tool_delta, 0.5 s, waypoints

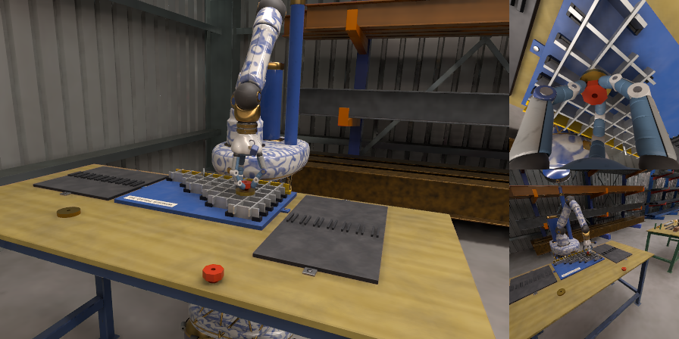R -18 280 994, 0 100 0, -96 0 27, 30, tips 0 -22 145, 22 3 145, -14 21 145. Base. Camera 1207, 1 23 97, 100 -3 0

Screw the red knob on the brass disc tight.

R500499491500500501506t500497499i502501500m497502500 B500500500
